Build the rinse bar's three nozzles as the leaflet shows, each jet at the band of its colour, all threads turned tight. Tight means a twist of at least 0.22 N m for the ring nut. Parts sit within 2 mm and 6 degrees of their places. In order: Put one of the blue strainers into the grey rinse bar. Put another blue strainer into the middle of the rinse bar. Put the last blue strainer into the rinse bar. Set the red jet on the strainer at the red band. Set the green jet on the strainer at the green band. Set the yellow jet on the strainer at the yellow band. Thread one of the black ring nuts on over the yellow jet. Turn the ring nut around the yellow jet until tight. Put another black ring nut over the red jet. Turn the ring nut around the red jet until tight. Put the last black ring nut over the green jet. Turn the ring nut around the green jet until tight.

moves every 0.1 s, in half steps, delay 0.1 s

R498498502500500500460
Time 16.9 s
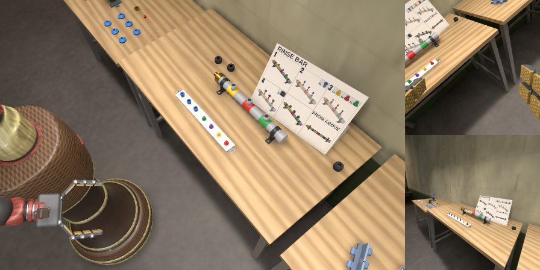C561 R402728315585550516499532405132e335591325

R502496510498496500460
R509496525494488501460
R517496541492478502500
R521496557490470502460
R522496563488466503460
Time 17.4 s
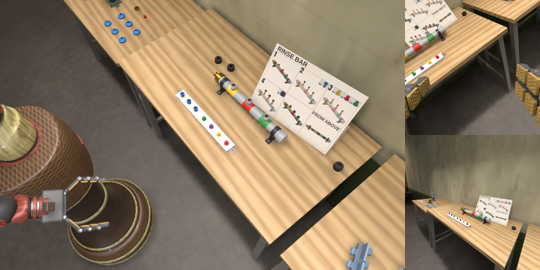C561 R405728323582552525512527404115e338590328

R518496566486464503460
R516498566486464503460
R512498565486464501460
R509498561486464501460
R507496560486464501460
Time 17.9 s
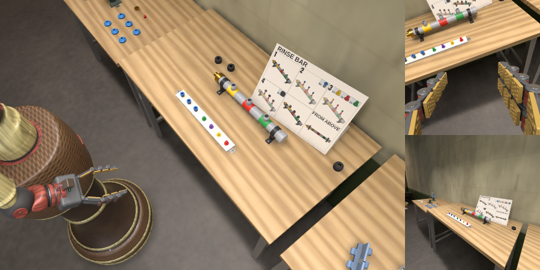C561 R410728338571557541540516410074e343588333

R507496560485466499467
R503496559485466499500
R500496557485464499500
R499498553485464499500
R499498551485466497500
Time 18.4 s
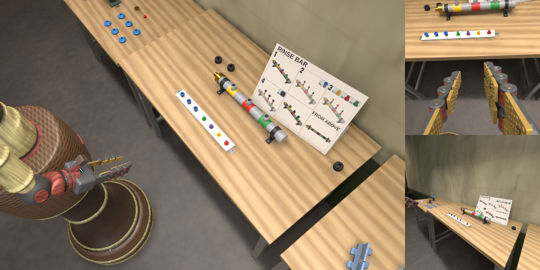C561 R412728355553565554569504428036e349585343

R496496550485466497500
R495496550485464497500
R494496548485464495500
R494496546485466495500
R493496544487466495500
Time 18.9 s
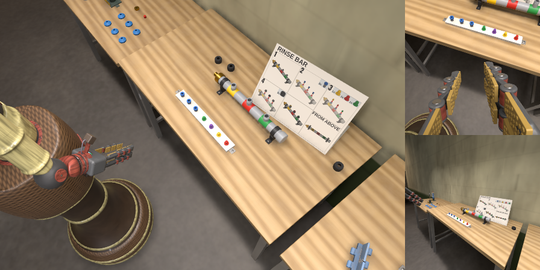C561 R412728366539571559587494451036e350583349

R493496544487466495500
R494496540484466493500
R494494540484466493500
R492494541486466493500
R492494539486466493500
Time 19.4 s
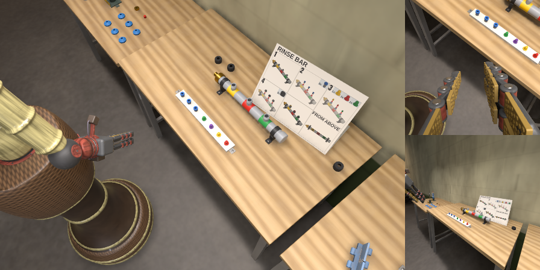C561 R411727379523579558597483485036e351580359

R492494537486466493500
R494494536486466491500
R495494536486466491500
R495492536486466491500
R495490536488466490500
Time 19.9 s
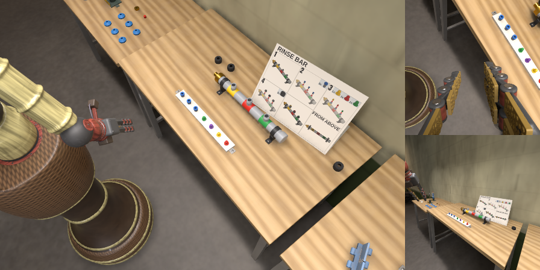C561 R410727387512584552596477515036e350579365

R494490536487466488500
R495490534487466488500
R495490534487466488500
R497488535487466488500
R497488535489466488500
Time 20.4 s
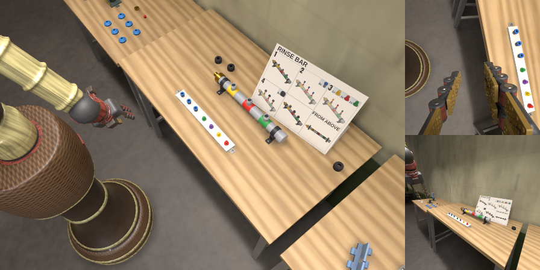C561 R410725397505590543582472550036e347576373

R500486537489466486500
R500486537489468486500
R500484537489468486500
R500484537491466486500
R500482539491466486500
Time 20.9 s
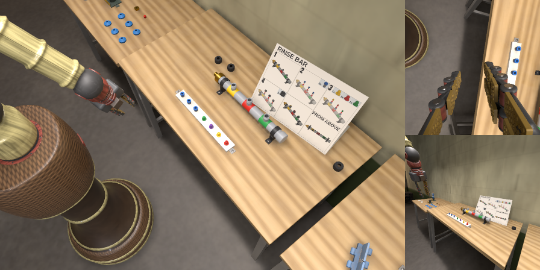C561 R411722407504594535558470575036e343574378

R500482539491466486500
R501480541490466484500
R501480541492468483500
R499478543493468485500
R500478545492466483500
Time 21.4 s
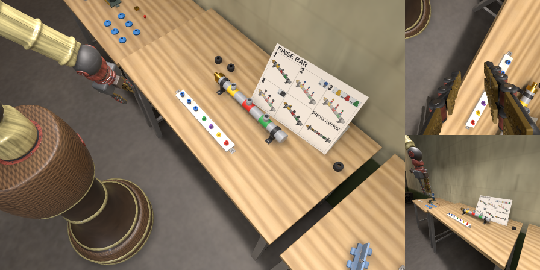C561 R411718417508596528531471590036e339573381

R498476547494466483500
R496476548494468483500
R496474548494468483500
R495472550494466483500
R495470552496466482500
